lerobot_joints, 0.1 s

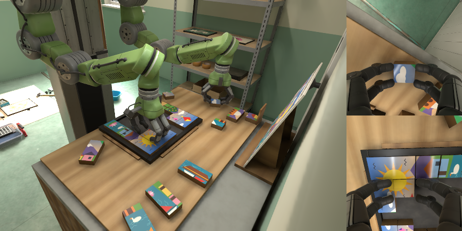R joints -11 -19 78 52 122 146 -47, 480 -123 885, 0 0 -100, -100 1 0, 45, tips 18 -31 130, 18 30 130, -18 30 130, -18 -30 130. L joints 7 -2 60 53 58 -145 -99, 533 253 874, 0 0 -100, 87 50 0, 39, tips 18 28 130, 18 -27 130, -18 -27 130, -18 27 130. Torso joints 688. Base. Camera 858 -512 1323, -49 68 -55, 79 61 5
{"right_j1.pos": -10.7, "right_j2.pos": -18.8, "right_j3.pos": 77.8, "right_j4.pos": 52.4, "right_j5.pos": 121.6, "right_j6.pos": 145.6, "right_j7.pos": -47.1, "right_grip.pos": 36, "right_thumb_x.pos": 18.4, "right_thumb_y.pos": -31.0, "right_thumb_z.pos": 130.2, "right_index_x.pos": 18.4, "right_index_y.pos": 30.3, "right_index_z.pos": 130.1, "right_middle_x.pos": -18.4, "right_middle_y.pos": 30.4, "right_middle_z.pos": 130.2, "right_ring_x.pos": -18.4, "right_ring_y.pos": -29.7, "right_ring_z.pos": 130.1, "left_j1.pos": 7.0, "left_j2.pos": -1.6, "left_j3.pos": 60.1, "left_j4.pos": 52.9, "left_j5.pos": 57.8, "left_j6.pos": -145.1, "left_j7.pos": -99.4, "left_grip.pos": 31, "left_thumb_x.pos": 18.4, "left_thumb_y.pos": 27.6, "left_thumb_z.pos": 130.0, "left_index_x.pos": 18.4, "left_index_y.pos": -27.4, "left_index_z.pos": 130.4, "left_middle_x.pos": -18.4, "left_middle_y.pos": -27.0, "left_middle_z.pos": 130.3, "left_ring_x.pos": -18.4, "left_ring_y.pos": 27.1, "left_ring_z.pos": 130.0, "t1.pos": 688.1, "forward.pos": 0.0, "left.pos": 0.0, "turn_left.pos": 0.0}

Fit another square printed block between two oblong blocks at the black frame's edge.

{"right_j1.pos": -10.7, "right_j2.pos": -18.7, "right_j3.pos": 77.9, "right_j4.pos": 52.4, "right_j5.pos": 121.6, "right_j6.pos": 145.7, "right_j7.pos": -47.1, "right_grip.pos": 38, "right_thumb_x.pos": 18.4, "right_thumb_y.pos": -31.2, "right_thumb_z.pos": 130.2, "right_index_x.pos": 18.4, "right_index_y.pos": 32.1, "right_index_z.pos": 130.0, "right_middle_x.pos": -18.4, "right_middle_y.pos": 32.2, "right_middle_z.pos": 130.2, "right_ring_x.pos": -18.4, "right_ring_y.pos": -31.8, "right_ring_z.pos": 130.0, "left_j1.pos": 7.0, "left_j2.pos": -1.6, "left_j3.pos": 60.2, "left_j4.pos": 52.8, "left_j5.pos": 57.9, "left_j6.pos": -145.2, "left_j7.pos": -99.3, "left_grip.pos": 18, "left_thumb_x.pos": 18.4, "left_thumb_y.pos": 24.7, "left_thumb_z.pos": 129.0, "left_index_x.pos": 18.4, "left_index_y.pos": -22.1, "left_index_z.pos": 127.9, "left_middle_x.pos": -18.4, "left_middle_y.pos": -22.4, "left_middle_z.pos": 128.6, "left_ring_x.pos": -18.4, "left_ring_y.pos": 22.4, "left_ring_z.pos": 128.3, "t1.pos": 688.0, "forward.pos": 0.1, "left.pos": 0.0, "turn_left.pos": 0.0}
